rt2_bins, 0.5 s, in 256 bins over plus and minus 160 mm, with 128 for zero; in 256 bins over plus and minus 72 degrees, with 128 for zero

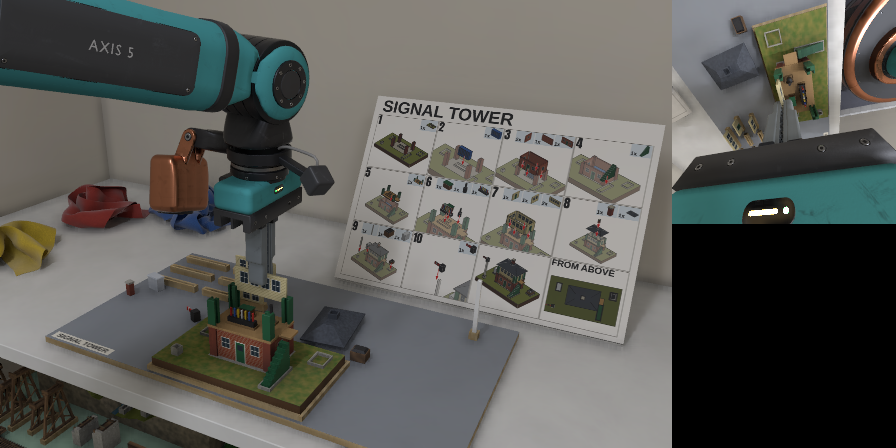R 569 -197 123, 1 2 -100, -99 16 -1, 2. Camera -62 -475 450, 89 27 -36, 29 -96 2

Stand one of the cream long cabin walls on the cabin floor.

0 128 128 110 128 128 128 255
